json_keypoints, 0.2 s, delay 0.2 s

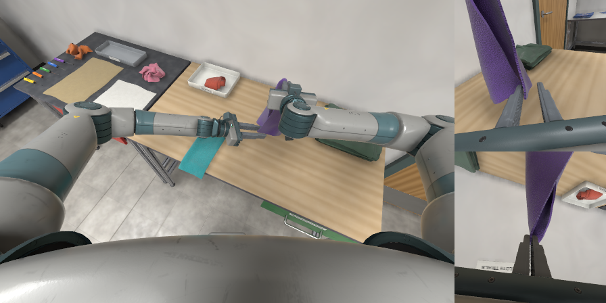R 644 -207 1165, 91 -16 -38, 17 98 0, 4. L 590 -146 963, 18 -91 -37, -98 -19 0, 30. Base. Head 0 60. Camera 124 -1 1609, 50 0 -87, 0 -100 0
{"right": {"points": [534.5, -187.4, 1210.2, 641.9, -218.4, 1164.9, 646.0, -195.0, 1164.9]}, "left": {"points": [568.4, -36.9, 1008.1, 565.0, -150.9, 963.2, 614.3, -141.3, 963.2]}, "base": [0.0, 0.0, 0.000], "head": [0.001, 1.045]}

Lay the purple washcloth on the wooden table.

{"right": {"points": [534.4, -187.4, 1210.3, 641.6, -219.4, 1165.1, 646.1, -194.1, 1165.1]}, "left": {"points": [569.5, -45.8, 1005.2, 566.2, -159.7, 960.0, 615.5, -150.1, 960.1]}, "base": [-0.1, 0.0, 0.000]}
